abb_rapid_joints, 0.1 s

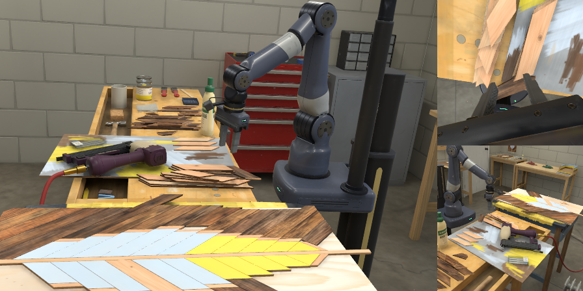R joints -26 12 106 -5 61 -6, 369 131 996, 4 -7 -100, 56 -83 8, 48. Torso joints 486. Base. Camera 530 1528 1481, -9 -94 -33, -100 7 7
MoveAbsJ [-25.9,12.5,105.6,-5.1,61.3,-5.9], vmax, fine, tool0;
g_MoveTo 47.8;
Set_torso [486.1];
Set_base [0.0,0.0,0.0];

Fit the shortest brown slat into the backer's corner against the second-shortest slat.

MoveAbsJ [-14.4,14.2,103.3,-4.5,60.8,-15.6], vmax, fine, tool0;
